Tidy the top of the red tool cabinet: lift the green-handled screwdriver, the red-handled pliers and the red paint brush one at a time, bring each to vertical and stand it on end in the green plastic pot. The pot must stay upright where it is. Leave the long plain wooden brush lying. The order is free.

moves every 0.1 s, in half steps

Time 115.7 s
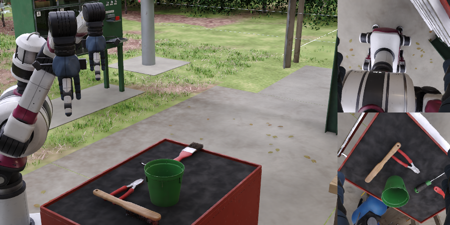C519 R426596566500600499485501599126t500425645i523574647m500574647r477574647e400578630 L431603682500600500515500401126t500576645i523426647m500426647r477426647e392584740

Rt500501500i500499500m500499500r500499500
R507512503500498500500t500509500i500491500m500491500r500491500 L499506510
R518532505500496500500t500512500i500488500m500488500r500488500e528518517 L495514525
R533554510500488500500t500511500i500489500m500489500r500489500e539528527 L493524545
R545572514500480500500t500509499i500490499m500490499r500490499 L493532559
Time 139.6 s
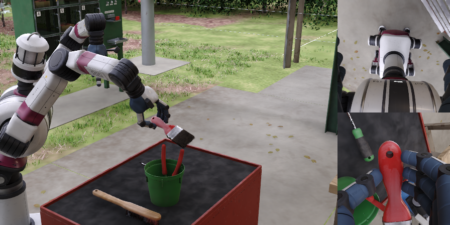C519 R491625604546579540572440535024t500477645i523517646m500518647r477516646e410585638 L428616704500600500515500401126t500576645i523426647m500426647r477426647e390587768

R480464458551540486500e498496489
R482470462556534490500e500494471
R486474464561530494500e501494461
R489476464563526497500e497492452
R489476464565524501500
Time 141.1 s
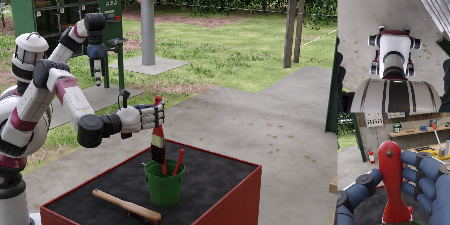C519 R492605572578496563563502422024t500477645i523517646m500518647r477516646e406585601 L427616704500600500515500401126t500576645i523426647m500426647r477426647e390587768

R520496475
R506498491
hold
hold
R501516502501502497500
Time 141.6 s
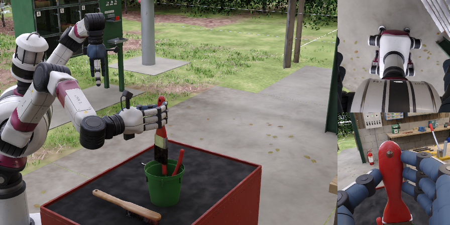C519 R494604570578495562563502422024t500477645i523517646m500518647r477516646e407587598 L427616704500600500515500401126t500576645i523426647m500426647r477426647e390587768

R503536501504502495500
R501554502506502494500
R501566502505502492500
R501576502
R500582500
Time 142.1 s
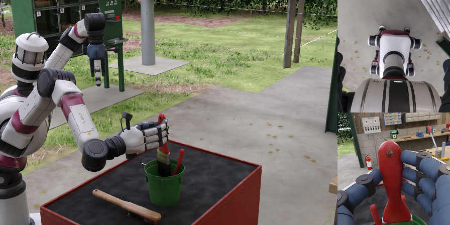C519 R494621570579489561561502421024t500477645i523517646m500518647r477516646e410591596 L427616704500600500515500401126t500576645i523426647m500426647r477426647e390587768

R500580500
R500570500
R500554500t500528488i500483493
R500540500
R500522500
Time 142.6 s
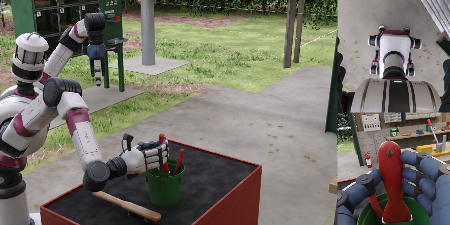C519 R494636570579489561561502421024t500477645i523517646m500518647r477516646e415597592 L427616704500600500515500401126t500576645i523426647m500426647r477426647e390587768

hold
hold
hold
R497502499
R497506499
R496508498
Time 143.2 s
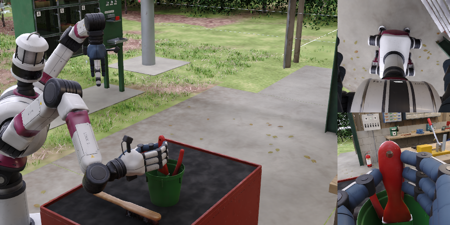C519 R494637570579489561561502421024t500477645i523517646m500518647r477516646e416598591 L427616704500600500515500401126t500576645i523426647m500426647r477426647e390587768

R497508499
R497510499
R498510501
R498510501
R500500500
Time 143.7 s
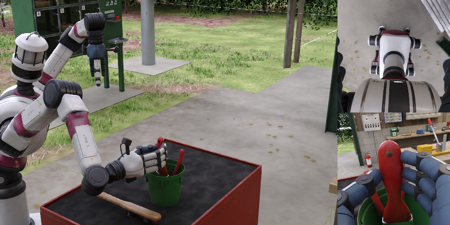C519 R493638570578489561562501421024t500477645i523517646m500518647r477516646e416599591 L427616704500600500515500401126t500576645i523426647m500426647r477426647e390587768

hold
hold
hold
hold
hold
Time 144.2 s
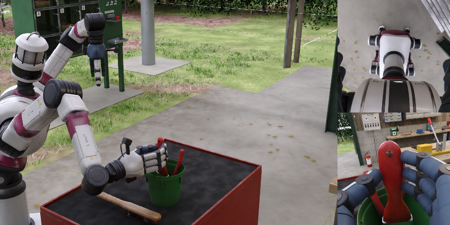C519 R493638570578489561561502421024t500477645i523517646m500518647r477516646e416599591 L427616704500600500515500401126t500576645i523426647m500426647r477426647e390587768

Rt500516494i500490496m500491497r500492497
Rt500502500i500499500m500499500r500499500
Rt500499500i500501500m500501500r500501500
Rt500498500i500503500m500503500r500503500
Rt500497500i500504500m500504500r500504500
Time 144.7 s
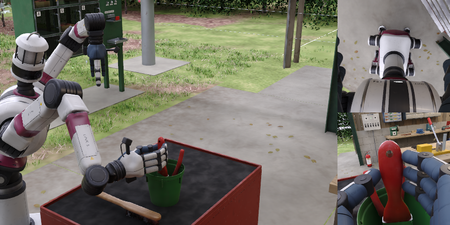C519 R493638570579489561561502421029t500474645i523520647m500520647r477518647e416599591 L427616704500600500515500401126t500576645i523426647m500426647r477426647e390587768

Rt500493500i500509500m500509500r500511500
Rt500492500i500509500m500509500
Rt500496500
Rt500499500
Rm500501500
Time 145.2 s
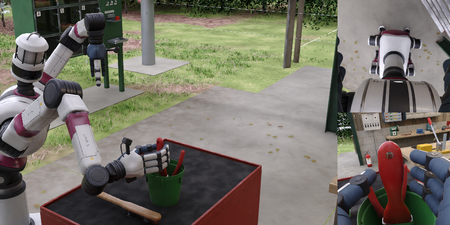C519 R493638570578489561561502421044t500468645i523529647m500529647r477528647e416599591 L427616704500600500515500401126t500576645i523426647m500426647r477426647e390587768

Rr500501500
hold
hold
hold
hold
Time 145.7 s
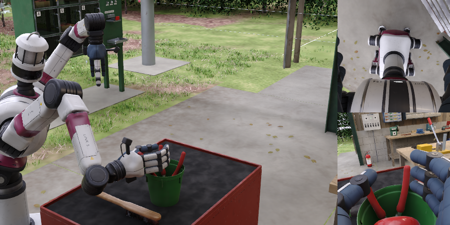C519 R493638570578489561561502421043t500469645i523529647m500529647r477529647e416599591 L427616704500600500515500401126t500576645i523426647m500426647r477426647e390587768

R485482488
R470460476
R463434469501502494500
R471416471502508489500
R498406487503518479500
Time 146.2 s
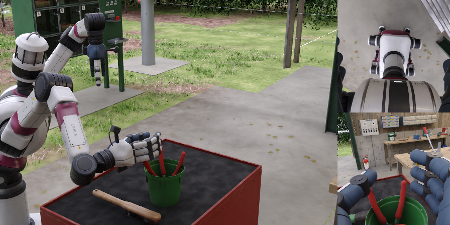C519 R487623563580484557558499419043t500469645i523529647m500529647r477529647e409593590 L427616704500600500515500401126t500576645i523426647m500426647r477426647e390587768

R527404504505528468500t500497500i500504500m500504500r500504500e478464536
R547414517508536464500t500495500i500505500r500505500e507478562
R555426522509540463500e533494588
R556440528511544466500t500497500e546506604
R553448530513548468500e535506606
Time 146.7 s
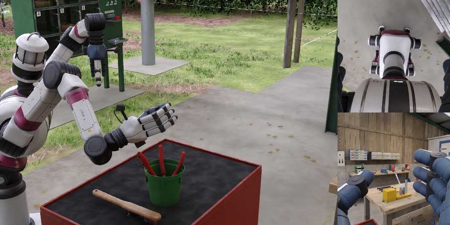C519 R499602568585455526525492404051t500465645i523534647m500533647r477533647e412588608 L427616704500600500515500401126t500576645i523426647m500426647r477426647e390587768

R545458528516550473500e517500596
R539470527517552479500
R536484526519554485500
R531494530519552492500
R525504531519552497500
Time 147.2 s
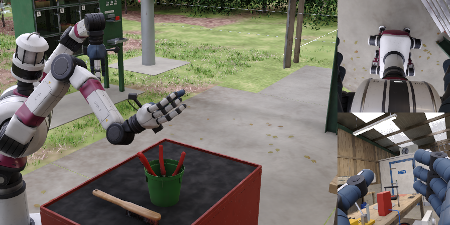C519 R509595574579442479479506402051t500465645i523534647m500533647r477534647e414588631 L427616704500600500515500401126t500576645i523426647m500426647r477426647e390587768

R522510534520550501500
R520518537520548506500
R519524540521546510500
R518528546521544515500
R518528550524542518500e491510544
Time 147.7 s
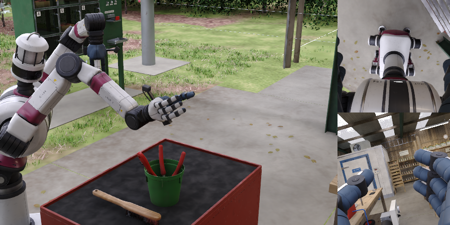C519 R513601583565455439440519422051t500465645i523534647m500533647r477534647e412591650 L427616704500600500515500401126t500576645i523426647m500426647r477426647e390587768

R519532552528538520500e493502519
R518534550530534524500e498496494
R518536553531530530500e505496485
R518538553535528532500
R514538551537522535500
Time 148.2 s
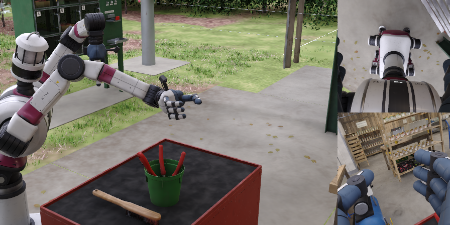C519 R518611597550491414416520449051t500465645i523534647m500533647r477534647e412591650 L427616704500600500515500401126t500576645i523426647m500426647r477426647e390587768

R512544547540516539500
R512546545541512540500
R510546541543508544500
R504546536546502544500
R500546529546496544500
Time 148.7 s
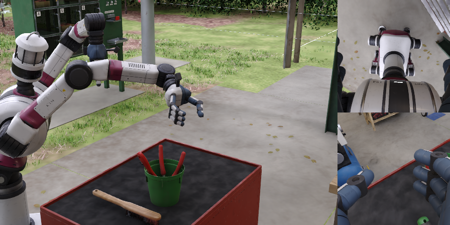C519 R520624608537542417408503461051t500465645i523534647m500533647r477534647e420595641 L427616704500600500515500401126t500576645i523426647m500426647r477426647e390587768

R496550519546492544500
R493552514548490545500
R486556507548488545500
R480560499547484543500
R472562494546484542500
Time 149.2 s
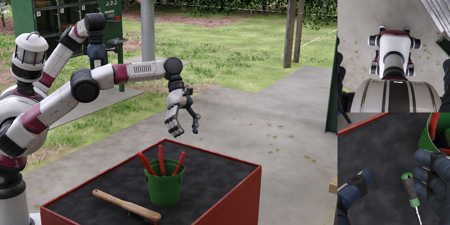C519 R516640611519584448415487448051t500465645i523534647m500533647r477534647e427601627 L427616704500600500515500401126t500576645i523426647m500426647r477426647e390587768

R466564491549484542500
R461568487549484542500
R457572485547484539500
R461580487537488528500
R466584489526492521500e496512446
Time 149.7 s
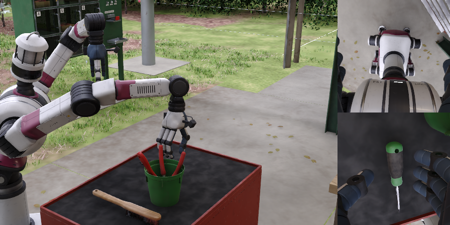C519 R505659609494599486428486432051t500465645i523534647m500533647r477534647e430608610 L427616704500600500515500401126t500576645i523426647m500426647r477426647e390587768

R477576491515494512500
R490560495506498506500
R496530498
hold
hold
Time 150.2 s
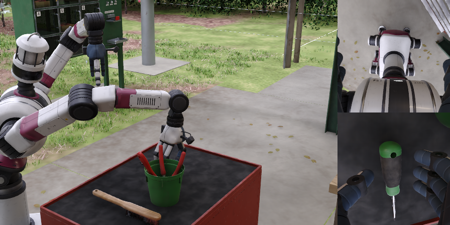C519 R502670608490599490430486430051t500465645i523534647m500533647r477534647e429609604 L427616704500600500515500401126t500576645i523426647m500426647r477426647e390587768

R500502500500500500500
hold
hold
hold
hold
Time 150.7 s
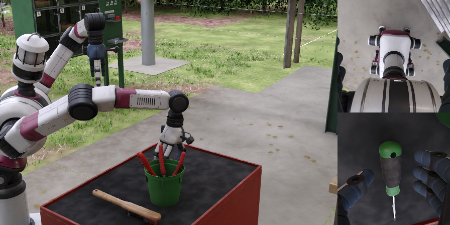C519 R502670608490599490430486430051t500465645i523534647m500533647r477534647e429609604 L427616704500600500515500401126t500576645i523426647m500426647r477426647e390587768

R503512501500502500500
R501522502500504500500t500504500i500496500m500495500r500496500
R498532501500506500500t500505500i500495500m500494500r500495500
R499536498t500505500i500495500r500495500
R499532498t500505500i500495500m500494500r500495500
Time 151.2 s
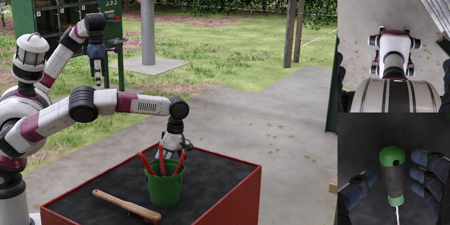C519 R502677608489599490428486432042t500469645i523530647m500528647r477529647e430611603 L427616704500600500515500401126t500576645i523426647m500426647r477426647e390587768

R499524498t500506500i500495500m500494500r500495500
Ri500495500m500494500r500495500
Rt500506500i500495500m500494500r500495500
R500500500t500506500i500495500m500494500r500495500
Rt500501500i500495500m500498499r500495500
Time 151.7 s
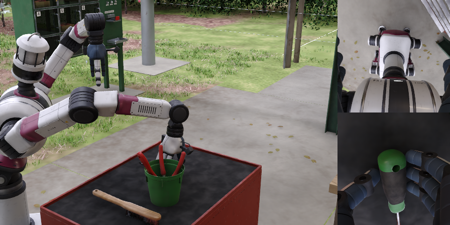C519 R502679608490599490428486432031t500474646i523523647m500522648r477523647e430611602 L427616704500600500515500401126t500576645i523426647m500426647r477426647e390587768

Ri500495500r500498500
R500500500500502500500i500495500r500500499
Ri500495500
Ri500495500m500499500
Ri500494500
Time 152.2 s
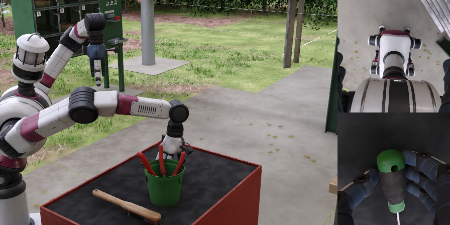C519 R502679608489599491427486433032t500473646i523517647m500522647r477523646e430611602 L427616704500600500515500401126t500576645i523426647m500426647r477426647e390587768

Rt500507498i500497499m500497499r500498500
Rt500518494i500493497m500491497r500492498
Rt500528488i500488494m500486495r500487496
Rt500529487i500486494m500485495r500486496
Ri500485494m500484495r500485495
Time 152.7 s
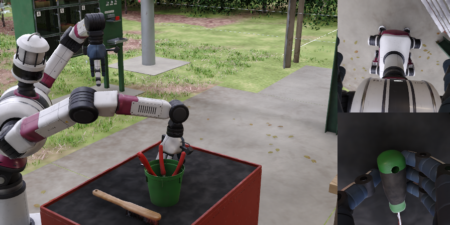C519 R502679608489599491427486433028t500476644i523516646m500521646r477522646e430611602 L427616704500600500515500401126t500576645i523426647m500426647r477426647e390587768

R500496500
R502476503t500527488
R504448507502498499500
R504420509502496499500
R500400512499492498500
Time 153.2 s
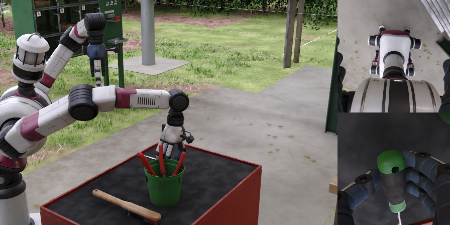C519 R503666609491599491428487431027t500476644i523516646m500521646r477522646e429609604 L427616704500600500515500401126t500576645i523426647m500426647r477426647e390587768

R491390515498482497500
R480384518497472492500
R470382517495466489500
R463384512491466487500
R457388507485468484500e432428494
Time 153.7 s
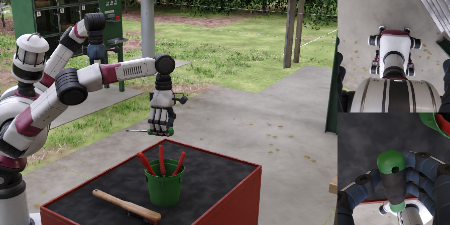C519 R496636613504599484448488416027t500476644i523516646m500521646r477522646e420596606 L427616704500600500515500401126t500576645i523426647m500426647r477426647e390587768

R452394500481470481500
R451410494479476483500e437456465
R456432491479482483500e464496433
R461444485473488477500e480520415
R460444478470494469500e484528417
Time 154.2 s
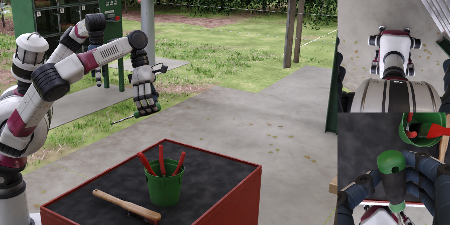C519 R485615610527590465460477411027t500476644i523516646m500521646r477522646e406588593 L428616704500600500515500401126t500576645i523426647m500426647r477426647e390587768

R462444475469498460500e482528425
R469456467468502454500e486530435
R483474459468508451500e486534438
R489484450469514449500e487536444
R497486444474516445500e487538447
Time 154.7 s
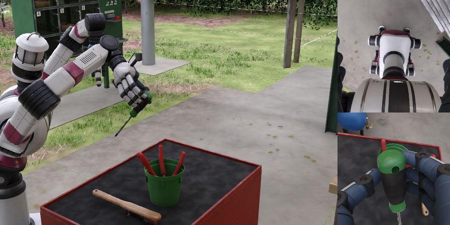C519 R479606599557557441444474421027t500476644i523516646m500521646r477522646e401597575 L427616704500600500515500401126t500576645i523426647m500426647r477426647e390587768

R507490441478514445500e491542449
R520494439483510444500e499556448
R530494440485508443500e511574447
R532494443487504447500e513578454
R531498449488500453500e502572456
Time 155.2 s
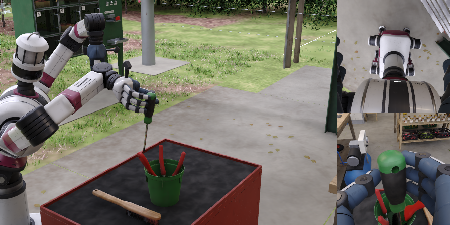C519 R486603584570516431430496428027t500476644i523516646m500521646r477522646e402613561 L427616704500600500515500401126t500576645i523426647m500426647r477426647e390587768

R522510460490498463500e499562465
R514520474493498474500e496550472
R508516487496498486500e500532486
R505506497
hold
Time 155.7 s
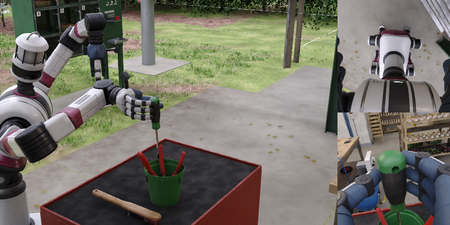C519 R488605579573501432432504427027t500476644i523516646m500521646r477522646e401624555 L427616704500600500515500401126t500576645i523426647m500426647r477426647e390587768

hold
hold
hold
R500498500
hold
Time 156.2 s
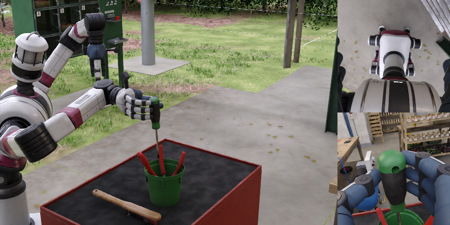C519 R488605579573501432432504427027t500476644i523516646m500521646r477522646e401624556 L427616704500600500515500401126t500576645i523426647m500426647r477426647e390587768

R502500499
hold
hold
hold
R498516497499500498500
R497538495
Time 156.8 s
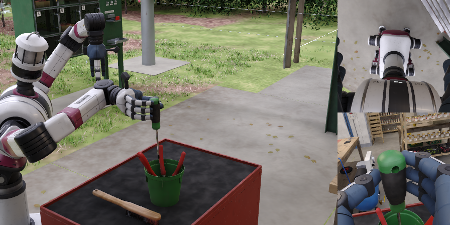C519 R489606578573500432432504427027t500476644i523516646m500521646r477522646e401625555 L427616704500600500515500401126t500576645i523426647m500426647r477426647e390587768

R492558491502500496500
R486568490506502491500
R482578490507502488500
R480582491507500488500t500526489
R483580492508500490500
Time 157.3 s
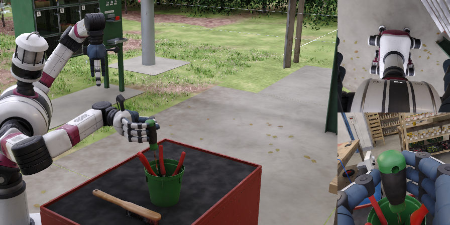C519 R485625576572497431432512428027t500476644i523516646m500521646r477522646e398633551 L427616704500600500515500401126t500576645i523426647m500426647r477426647e390587768

R488572496506500494500
R493558500502500496500
R497544499
R499524498
hold
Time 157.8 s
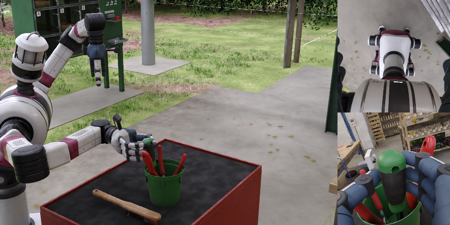C519 R483639575572496431433517428027t500476644i523516646m500521646r477521646e397638549 L427616704500600500515500401126t500576645i523426647m500426647r477426647e390587768

hold
hold
hold
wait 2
R498498501
hold
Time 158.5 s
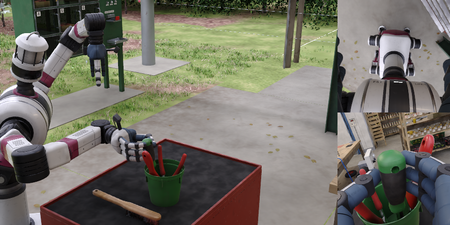C519 R483639576572497431432516428027t500476644i523516646m500521646r477521646e397638549 L427616704500600500515500401126t500576645i523426647m500426647r477426647e390587768

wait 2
R500502500
R498506501
R498510501
R498510501
R500510500
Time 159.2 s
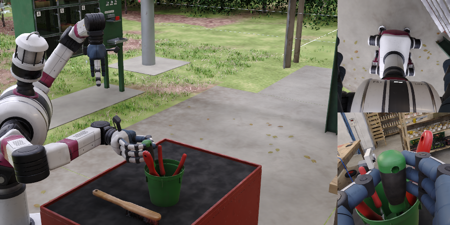C519 R483640576572497431432516428027t500476644i523516646m500521646r477521646e398639549 L427616704500600500515500401126t500576645i523426647m500426647r477426647e390587768

R500510500
R500510500
R500510500
R500500500r500485494
hold
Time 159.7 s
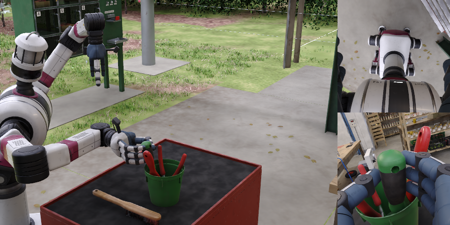C519 R482641576572496431432517428027t500476644i523516646m500521646r477521646e398639549 L427616704500600500515500401126t500576645i523426647m500426647r477426647e390587768

hold
hold
hold
R502500499
Rt500519494i500490497m500489497r500489497
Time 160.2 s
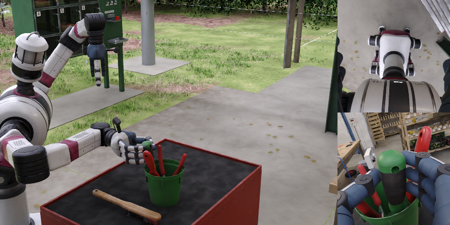C519 R483641576572496431432517428027t500476644i523516646m500521646r477521646e398639549 L427616704500600500515500401126t500576645i523426647m500426647r477426647e390587768

Rt500506498i500497499m500497499r500497499
Rt500499500i500501500m500501500r500501500
Rt500498500i500502500m500502500r500502500
Rt500497500i500503500m500503500r500503500
Rt500496500i500505500m500505500r500505500
Rt500493500i500512500m500507500r500507500
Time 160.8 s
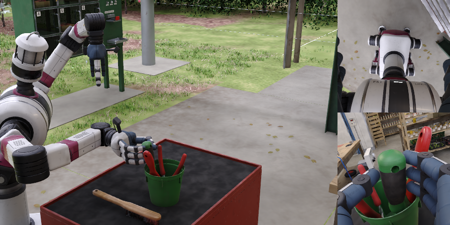C519 R483641576572497431432516428035t500472645i523519647m500524646r477525646e398639549 L427616704500600500515500401126t500576645i523426647m500426647r477426647e390587768

Rt500496500r500505500
Rt500498500r500503501
hold
hold
hold
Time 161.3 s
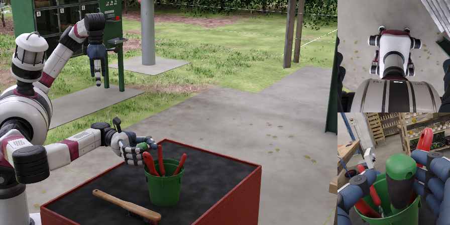C519 R483641576572497431432516428044t500468645i523530647m500530646r477530647e398639549 L427616704500600500515500401126t500576645i523426647m500426647r477426647e390587768

R489494498
R477484498
R470470505
R468458516
R469440522
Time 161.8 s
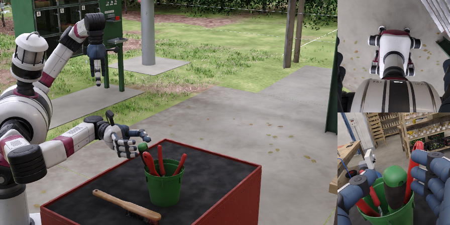C519 R476634578573497431433516428044t500468645i523530647m500530646r477530647e395638548 L427616704500600500515500401126t500576645i523426647m500426647r477426647e390587768

R475424524t500496500i500504500m500504500r500504500
R480406518t500487500i500513500m500513500r500513500
R487394506t500482500i500518500m500518500r500518500
R493392493
R496400483e496480505
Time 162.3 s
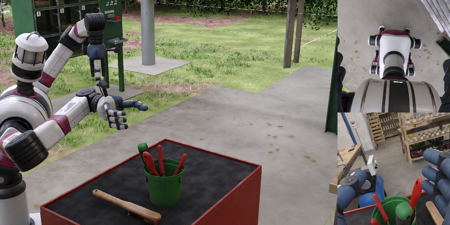C519 R472608580572497431432516428075t500453645i523546647m500546647r477546647e395629550 L427616704500600500515500401126t500576645i523426647m500426647r477426647e390587768

R497412481e499490503
R498426482i500501500e501490504
R497440485e501490504
R500456488e506496506
R500476493e504500502
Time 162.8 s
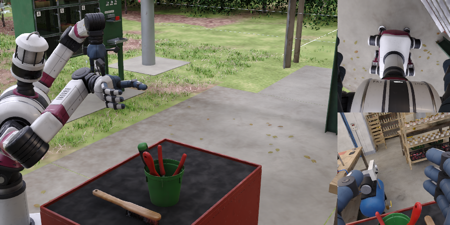C519 R472592576572497431432516428080t500450645i523548647m500548646r477548647e396626551 L427616704500600500515500401126t500576645i523426647m500426647r477426647e390587768

R501492497e503502501
hold
hold
hold
R500500500
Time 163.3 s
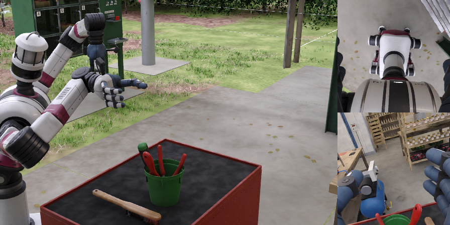C519 R472591575572497431432516428080t500450645i523548647m500548646r477548647e396626551 L427616704500600500515500401126t500576645i523426647m500426647r477426647e390587768

hold
hold
hold
hold
hold
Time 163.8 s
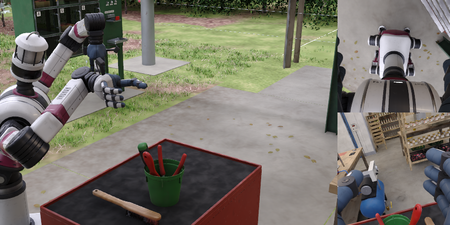C519 R472591575572497431432516428080t500450645i523548647m500548646r477548647e396626551 L427616704500600500515500401126t500576645i523426647m500426647r477426647e390587768

done
